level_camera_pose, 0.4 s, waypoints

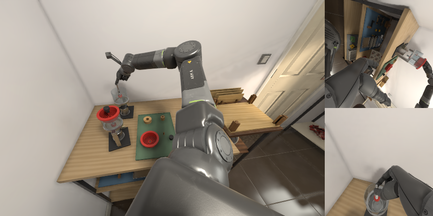R -302 337 655, -57 82 -7, -12 1 99, 0, tips 15 37 125, 16 55 126, 6 44 65, -11 42 57, -22 41 52. L -259 531 -6, 45 -41 79, 8 -86 -50, 96, tips 15 12 123, 21 -106 124, 4 -106 125, -13 -107 122, -28 -104 102. Base. Head -63 41. Camera 1481, 0 65 76, 100 0 0
R425584414443582493488501599000t500500500i500500500m500500500r500500500l500500500 L435633248545459579508414450096t500500500i500500500m500500500r500500500l500500500 B500500500 E500500

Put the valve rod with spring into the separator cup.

R425587414443582493488500599001t501509498i502492498
